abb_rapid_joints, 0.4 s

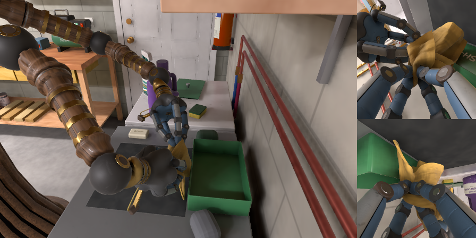R joints -38 80 114 69 142 85 20, 869 39 113, 27 76 -60, -46 65 61, 8, tips 0 -24 184, 8 -13 178, -3 4 174, -11 -5 181. L joints 52 63 -94 84 112 -30 -41, 855 108 167, 46 -78 -42, -43 22 -87, 3, tips 0 11 179, 15 -3 181, 4 -11 181, -10 3 181. Torso joints 433. Base. Camera 1006 -458 610, -21 82 -52, 97 25 0
T_ROB_R: MoveAbsJ [-37.6,80.5,114.1,69.2,142.4,85.1,20.2], vmax, fine, tool0;
T_ROB_R: g_MoveTo 8.4;
T_ROB_R: Set_thumb [0.0,-23.7,184.3];
T_ROB_R: Set_index [8.0,-13.3,178.4];
T_ROB_R: Set_middle [-2.7,4.2,174.5];
T_ROB_R: Set_ring [-11.3,-4.6,180.5];
T_ROB_L: MoveAbsJ [52.0,63.1,-93.8,84.2,112.5,-30.5,-41.3], vmax, fine, tool0;
T_ROB_L: g_MoveTo 2.8;
T_ROB_L: Set_thumb [0.0,11.5,179.3];
T_ROB_L: Set_index [14.6,-2.7,181.1];
T_ROB_L: Set_middle [4.4,-10.9,181.0];
T_ROB_L: Set_ring [-10.4,2.9,181.1];
Set_torso [433.4];
Set_base [0.0,0.0,0.0];

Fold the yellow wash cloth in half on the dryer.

T_ROB_R: MoveAbsJ [-38.2,81.3,114.1,70.9,143.8,86.5,18.0], vmax, fine, tool0;
T_ROB_R: g_MoveTo 0.5;
T_ROB_R: Set_thumb [0.0,17.1,158.6];
T_ROB_R: Set_index [-29.1,0.0,148.6];
T_ROB_R: Set_middle [0.3,-23.5,151.7];
T_ROB_R: Set_ring [29.8,-0.3,147.5];
T_ROB_L: MoveAbsJ [47.8,59.8,-86.2,76.7,121.3,-38.2,-42.5], vmax, fine, tool0;
T_ROB_L: g_MoveTo 0.0;
T_ROB_L: Set_thumb [0.0,-17.0,159.3];
T_ROB_L: Set_index [-28.9,-0.1,147.8];
T_ROB_L: Set_middle [0.3,32.9,146.3];
T_ROB_L: Set_ring [32.7,-0.3,145.8];
Set_torso [435.2];
Set_base [0.0,0.1,0.0];
